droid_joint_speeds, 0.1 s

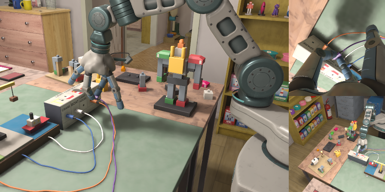R joints 29 -53 32 80 7 57 -78, 667 102 99, 19 2 -98, -12 99 -1, 6, tips 0 -13 157, 106 0 151, 0 12 158, -106 0 151. Torso joints 540. Base. Camera 74 662 460, 52 -75 -41, -81 -58 3

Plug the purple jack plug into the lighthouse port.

[-0.01, 0.14, 0.25, -0.08, -0.27, -0.15, -0.07, 1.00, 0.000, 0.000, 0.000, 0.000, 0.000, 0.000, 0.000, 0.000, 0.000, 0.000, 0.000, 0.000, -0.001, 0.000, 0.000, 0.00]
